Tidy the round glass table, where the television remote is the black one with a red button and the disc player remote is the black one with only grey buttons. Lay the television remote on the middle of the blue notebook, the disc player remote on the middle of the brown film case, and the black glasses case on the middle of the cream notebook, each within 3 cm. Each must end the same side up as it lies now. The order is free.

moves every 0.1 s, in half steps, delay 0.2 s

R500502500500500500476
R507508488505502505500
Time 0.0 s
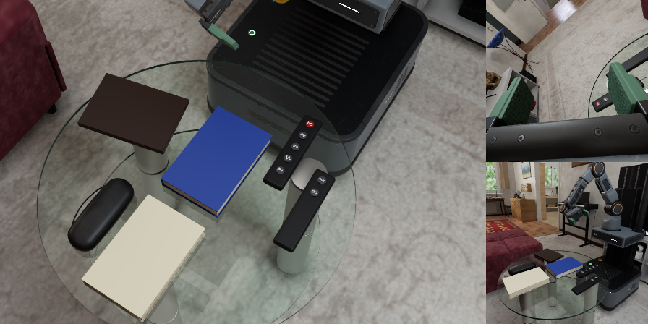C561 R512724443577515438439545435094e515651503

R516516467514504513500
R523522454521508517500
R522524452524514518500
R522524452524516520500
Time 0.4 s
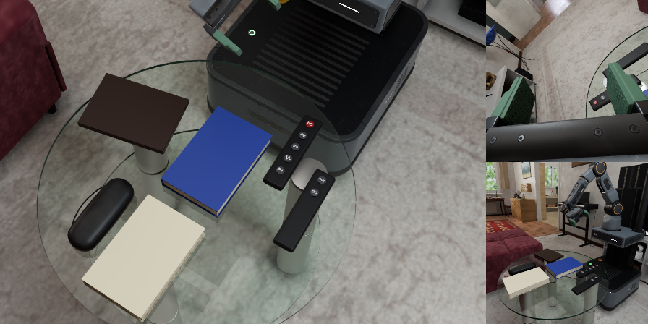C561 R514726438575524438435545439086e517650502

R521524455524518520500
R519522457522520519500
R517520458520522519500
R517520458520524519500
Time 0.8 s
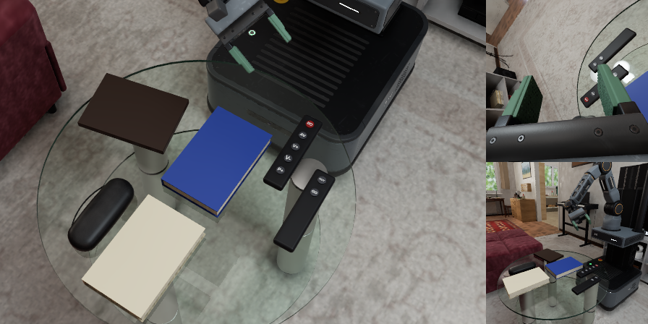C561 R520731427560548436420543458070e527646501

R516520460517524518500
R517520462515526519500
R516518460515528519500
R516518460513528517500
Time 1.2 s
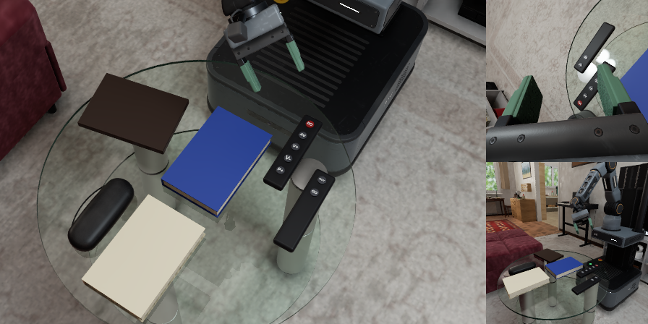C561 R523735418540564434409535479070e534644501

R515518458511528518500
R518518460511530516500
R518520460509530516500
R515520458505530517500
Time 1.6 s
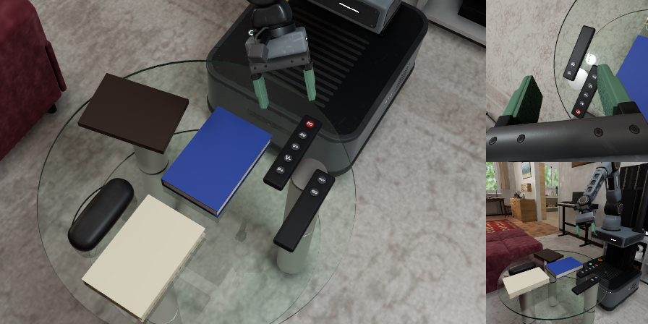C561 R527739409516574435403524503070e540644498

R517520458505532517500
R519520455500532516500
R519522455498532517500
R521526457496530516500
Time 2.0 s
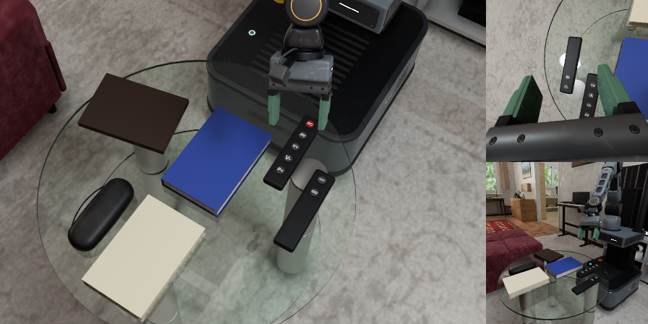C561 R531741399491576436404511526070e546647492

R525528454496530516500
R523524454495526512500
R520520461496520507500
R513514473497510505500
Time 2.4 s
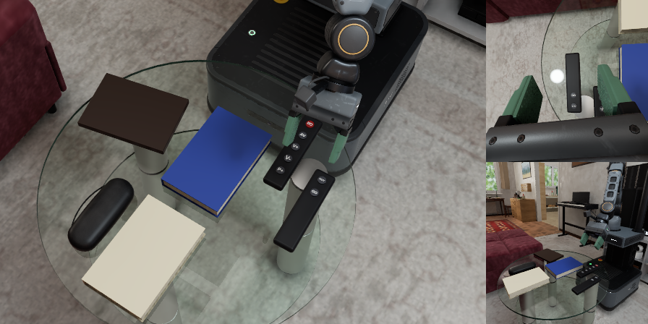C561 R536746389469572438411501546070e552653481

hold
hold
R500502500
hold
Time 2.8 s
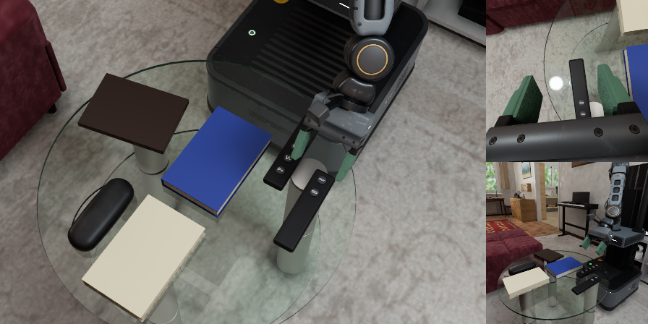C561 R537747385465571439413500550070e553656478

hold
hold
hold
R499506502
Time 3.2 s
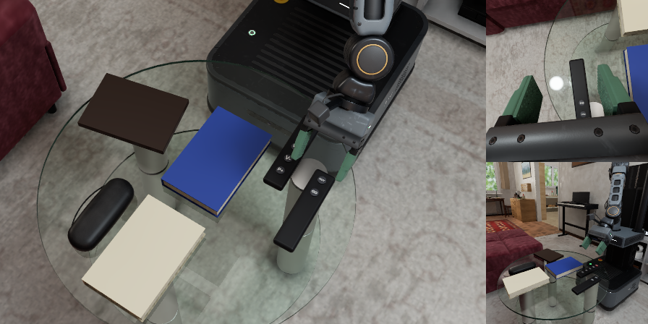C561 R537747385465571439413500550070e553656478

hold
hold
hold
R500506500
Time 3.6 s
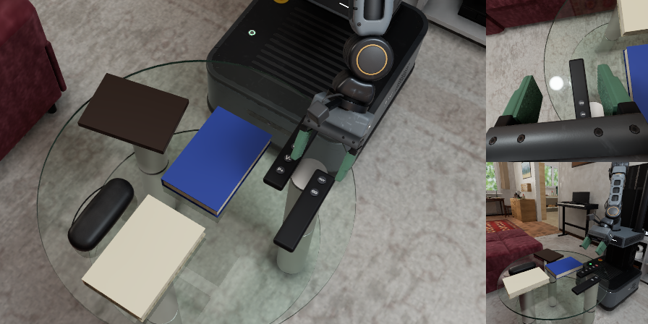C561 R537747385465571439413500550070e553656478

R500516500e500508506
R500532500e500524508
R499544502e500536508
R499552502e501540504
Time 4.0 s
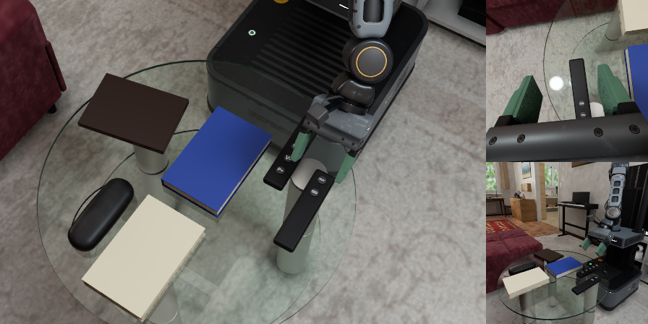C561 R537750385465571439413500550070e553657478

R501558502e500542500
R500554500e501540502
R500544500e500536506
R498540501e500534508
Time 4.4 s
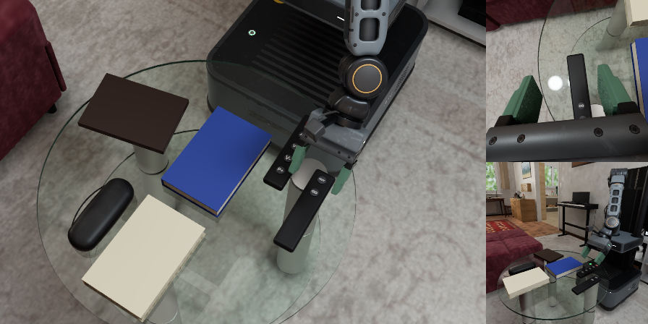C561 R537762385465571439413500550070e553669477

R499542502e500534508
R501546502e500536506
R501544502e502536506
R500546500e502536506
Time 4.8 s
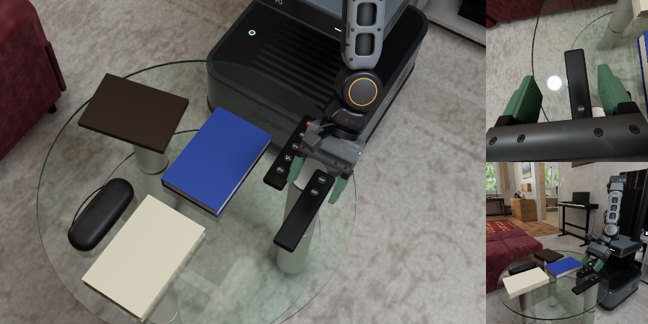C561 R537771385465571439413500550070e553678477

R498544501e500536506
R498544501e500536506
R501536502e501532510
R501526502e502524514
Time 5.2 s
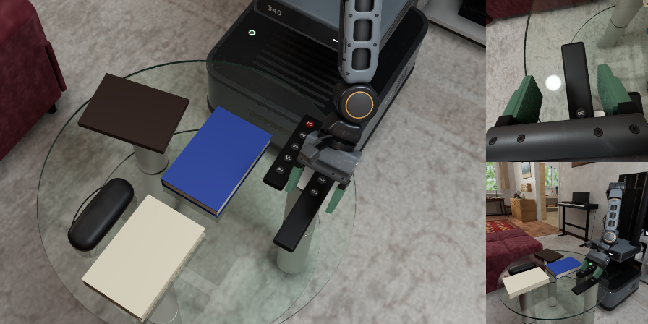C561 R537779385465571439413500550070e553685477

hold
hold
hold
hold
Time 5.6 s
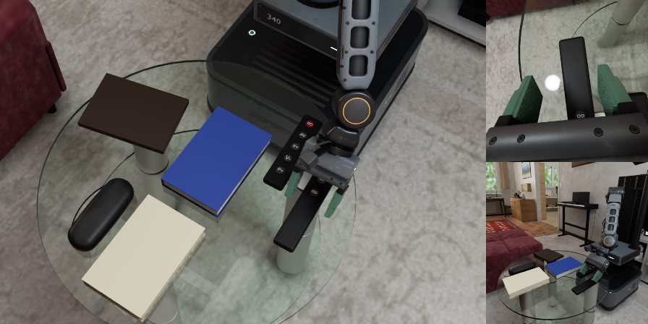C561 R537782385465571439413500550070e553691478

hold
R493520504
R487538506500502500500
R489546505
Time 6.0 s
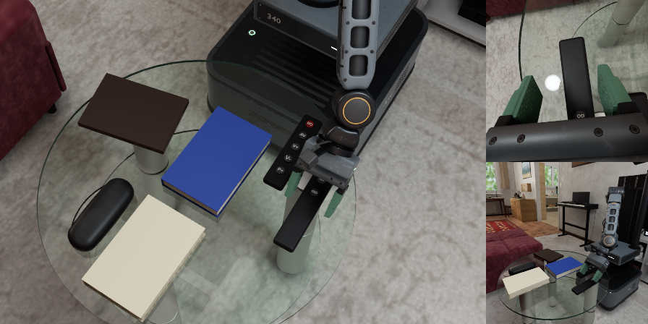C561 R537783385465571439413500550070e553691477

R495542504
R499536502
R498528501
R498516501
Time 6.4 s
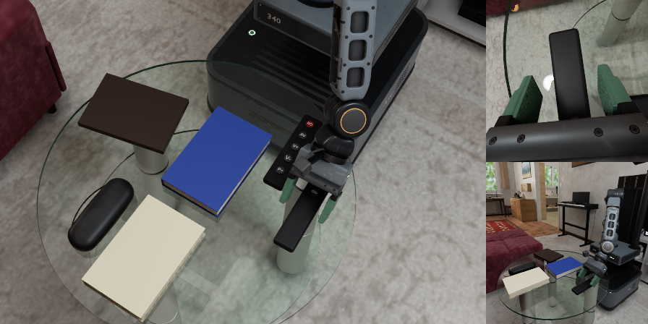C561 R535792386464571439414500551070e553695473

hold
R501504502
hold
R501504502500500500460
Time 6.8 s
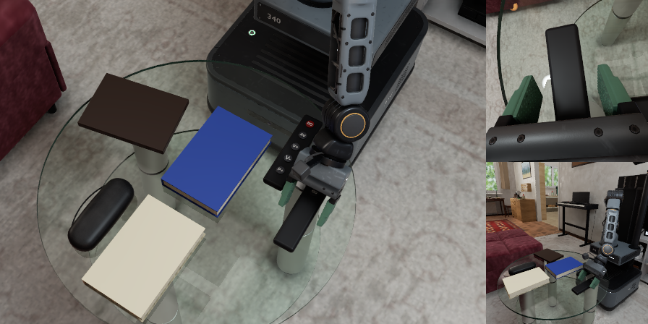C561 R535793386464571439414500551070e553696472

R500504500500500500460
R500502500500500500460
hold
R499504502500500500460
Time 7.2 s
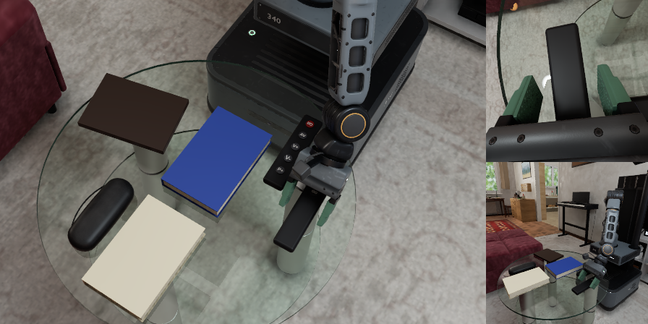C561 R535793386464571439414500551065e553696472

R499504502500500500460
R500504500500500500460
R500504500500500500490
R500504500500500500490
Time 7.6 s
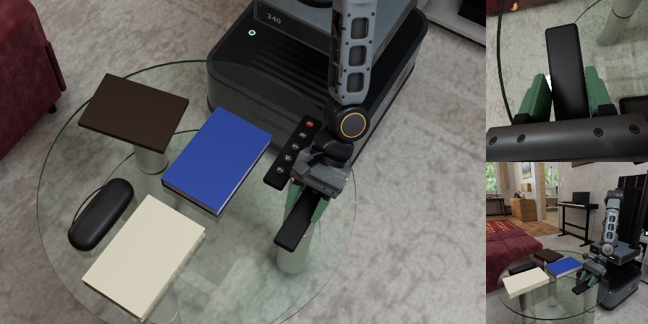C561 R535793386464571439414500551043e553696472

R499504502500500500490
hold
hold
R500504500
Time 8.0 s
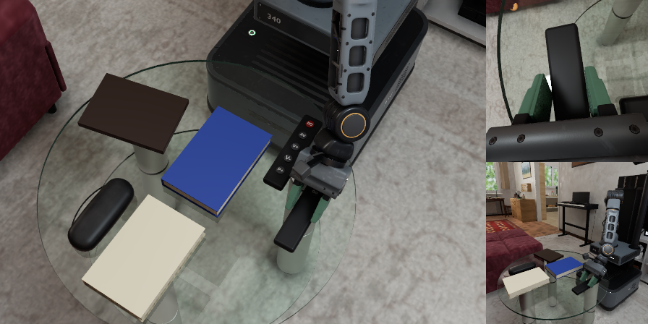C561 R535793386464571439414500551043e553696473

hold
hold
hold
R497474503
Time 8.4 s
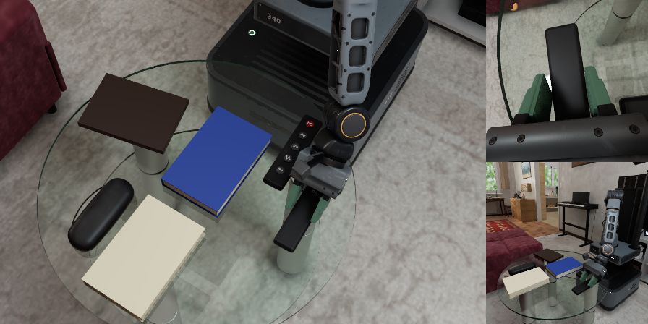C561 R535793386464571439414500551043e553696472

R489444507500502500500
R468428521500512500500
R447432535500524500500
R430450546500530500500
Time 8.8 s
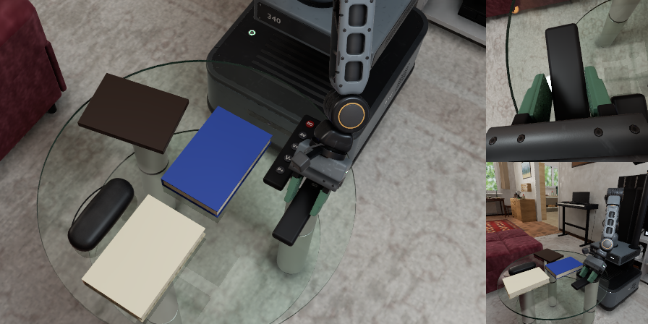C561 R532783388462571441416500554043e552690478

R418474556500534500500
R414492557500536500500
R419502553500536500500
R423508552501538502500
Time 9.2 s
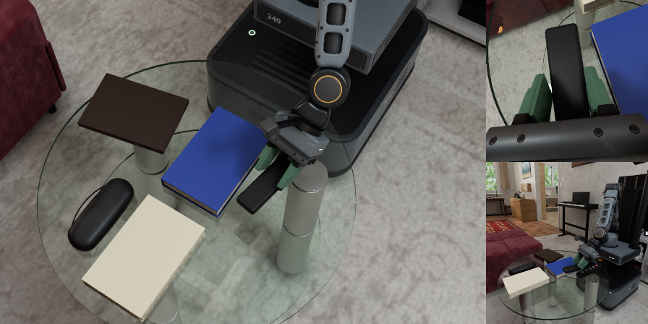C561 R516775399449571451431500572043e548685486

R425506552501538502500
R426506549500536500500
R428506549500536500500
R430506548500536500500
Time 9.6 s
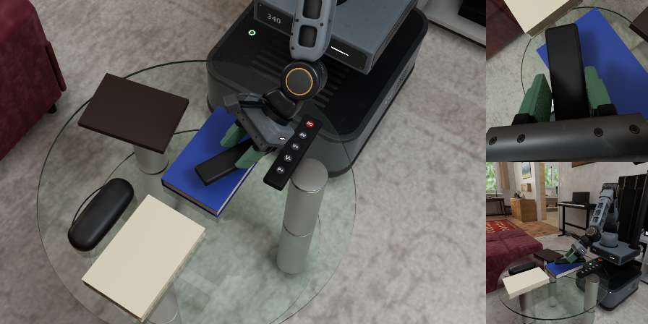C561 R499776410438571467453500588043e543685487

R430504548500536500500
R431504550500536500500
R429506551500536500500
R427506551500536500500
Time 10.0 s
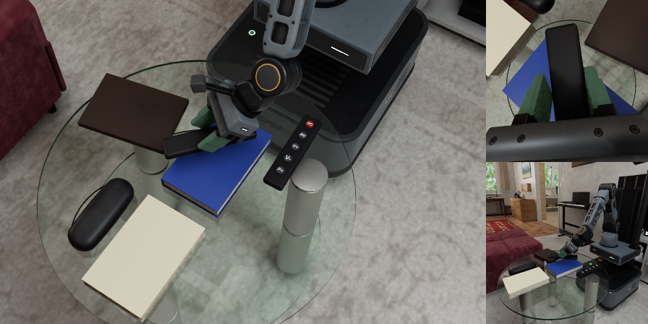C561 R484777420431571485479500598043e538686487

R426504554501536502500
R422504557501534502500
R418508558500534500500
R418510558500532500500
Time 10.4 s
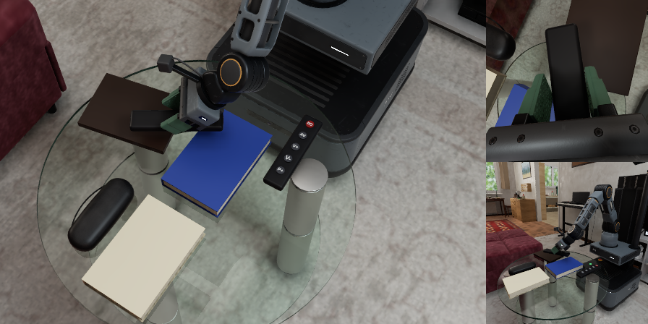C561 R467777432429571504506500600043e531688487

R422514555500528500500
R443518541500518500500
R464524527500510500500
R482516511
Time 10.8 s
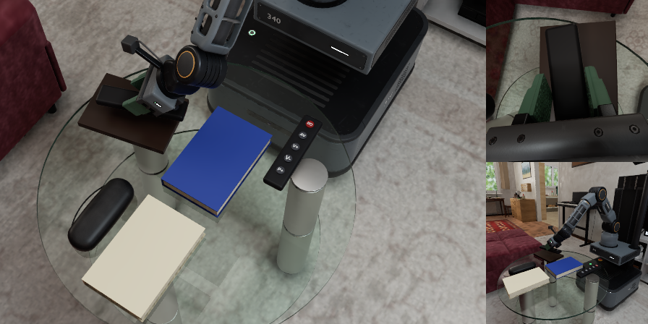C561 R452780442432571517525500597043e524690487

hold
hold
hold
hold
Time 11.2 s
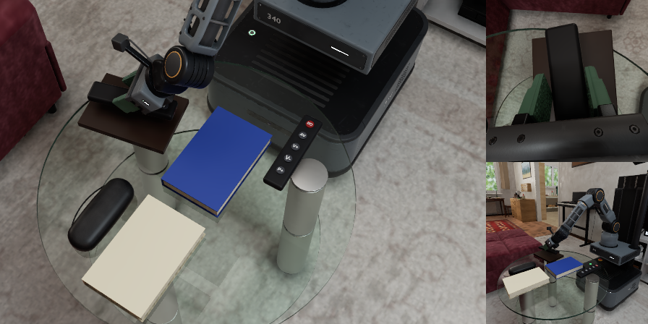C561 R449782445432571519527500596043e521692486

hold
hold
R502500499
hold
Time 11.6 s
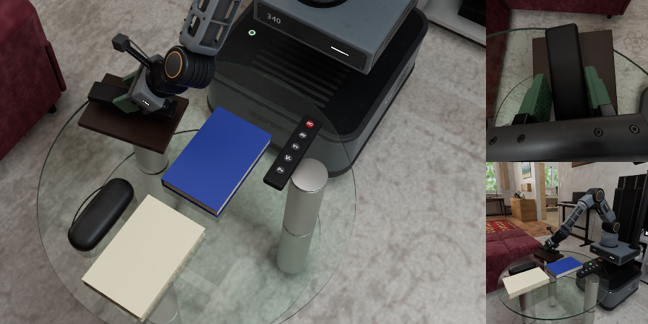C561 R449782445432571519527500596043e521692486

hold
hold
R496518501
R493534504
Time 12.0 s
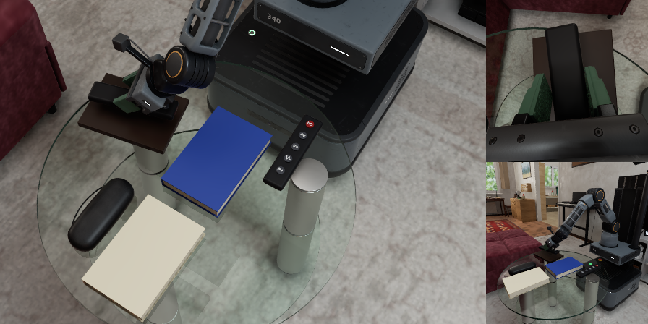C561 R449782444432571519527500596043e521692487

R495536504
R498528501
R500522500
R500520500500500500520
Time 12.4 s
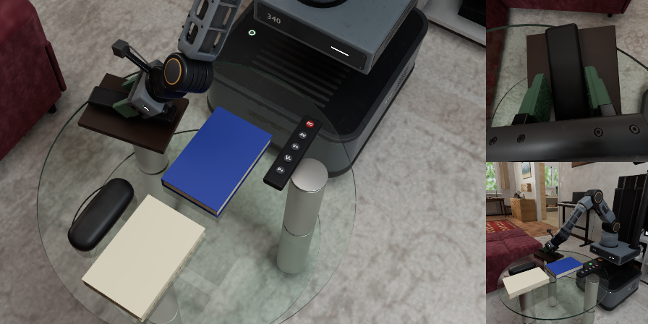C561 R448788445432571519527500596043e518695484

hold
hold
hold
hold
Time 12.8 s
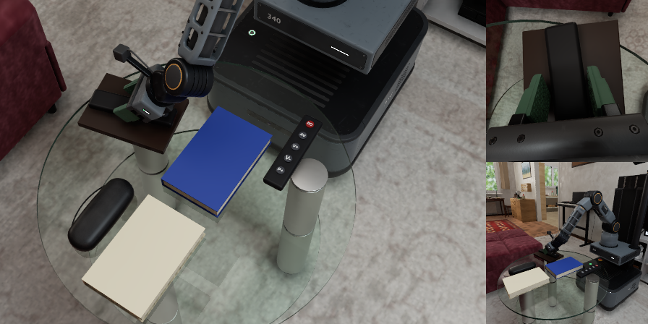C561 R448790445432571519527500596057e518697483

hold
hold
hold
R506472498500498500500
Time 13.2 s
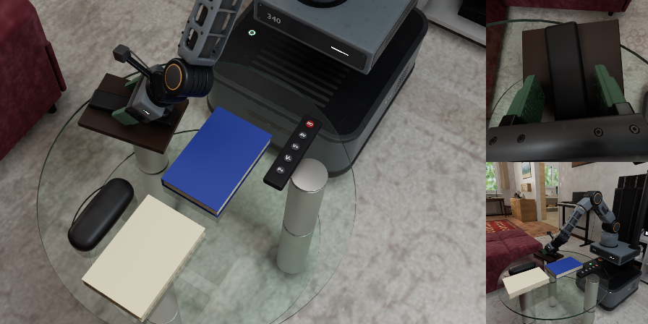C561 R448790445432571519527500596063e518697483

R515440496500494500500
R542428488500482500500
R569442481500470500497
R585460477500464500500
